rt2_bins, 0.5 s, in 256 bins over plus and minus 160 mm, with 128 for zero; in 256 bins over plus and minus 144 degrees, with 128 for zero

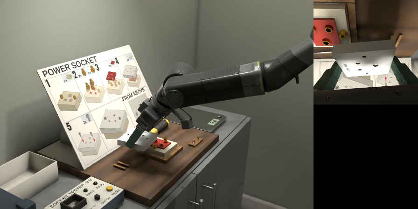R 678 353 97, 50 24 -83, -43 90 0, 86. Camera -58 892 550, 72 -59 -36, -63 -78 1

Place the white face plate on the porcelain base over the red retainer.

0 127 102 128 128 128 91 80
